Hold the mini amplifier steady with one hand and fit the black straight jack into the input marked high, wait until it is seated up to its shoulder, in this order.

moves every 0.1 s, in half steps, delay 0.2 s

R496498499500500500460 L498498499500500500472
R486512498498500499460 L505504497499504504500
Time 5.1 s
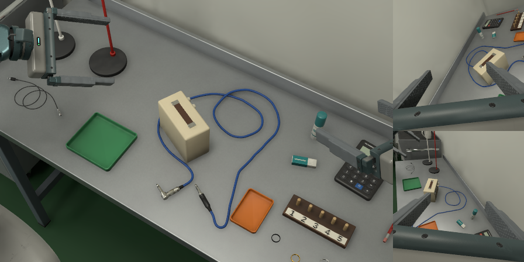C555 R570693392459549577588500547128e573717283 L451712452586542530510544411128e342750441

R467532498493500496460 L518512494498512511500
R446558496490500494460 L532522493499522520500
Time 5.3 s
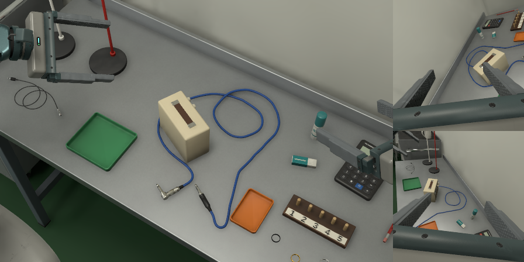C555 R570693392459549577588500547110e573717283 L452712452586542530510544411100e342750441

R430576495485500493460 L542528491498530527500
R421590493484502491480 L548532491496534529500
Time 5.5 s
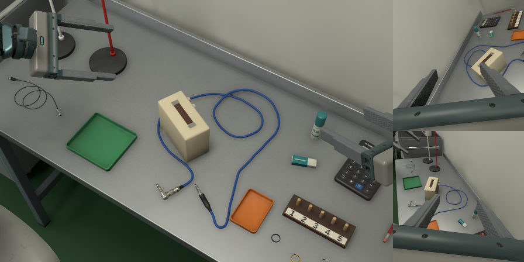C555 R565697392460552575588500547056e572718281 L454714452585547525502543410100e345748443

R417592492482500490500 L549532489495534530500
R416594491482500490500 L549532489497534531500
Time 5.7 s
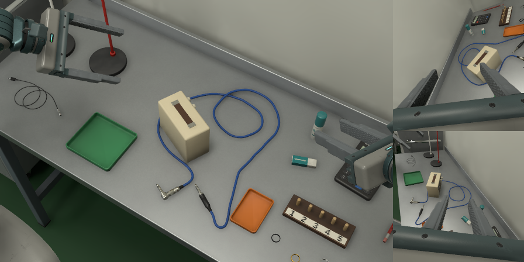C555 R561703392461555574588500547036e572719279 L458716451583553518493543410100e347746445

R416594491482500490500 L547532488497534531500
R417594492482500490500 L546532489497534531500
